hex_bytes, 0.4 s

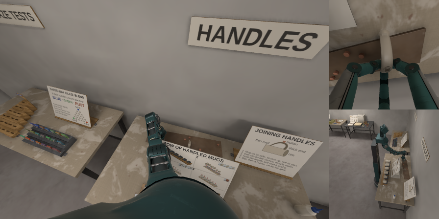R -31 810 444, 5 97 25, -56 -18 81, 8, tips 0 -12 151, 10 6 152, -11 7 152. Base. Head 18 48. Camera 893, 0 74 67, 100 0 0

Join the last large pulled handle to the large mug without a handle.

B707447567078A6277FFF800800800801800817800800800800800800800800
